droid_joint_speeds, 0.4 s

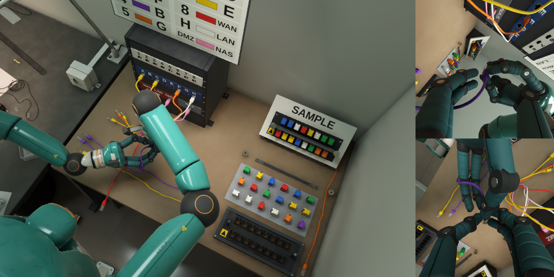R joints 85 34 -59 81 80 -99 15, 510 -67 175, -1 -1 -100, 69 72 -1, 7, tips 0 -12 145, 12 12 147, -12 12 147. L joints 69 44 -92 110 -52 -45 -28, 490 -58 167, 68 -74 -2, 38 33 86, 22, tips 0 19 144, 12 -19 146, -12 -20 145. Torso joints 481. Base. Camera 162 -394 1171, 40 17 -90, 46 -89 3

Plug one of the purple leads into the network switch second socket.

[0.00, 0.00, 0.00, 0.00, 0.00, 0.00, 0.00, 1.00, 0.000, 0.000, 0.000, 0.000, 0.000, 0.000, 0.000, 0.000, 0.000, 0.00, 0.00, 0.00, 0.00, 0.00, 0.00, 0.00, 0.75, 0.000, 0.000, 0.000, 0.000, 0.000, 0.000, 0.000, -0.005, 0.002, 0.000, 0.000, 0.000, 0.000]
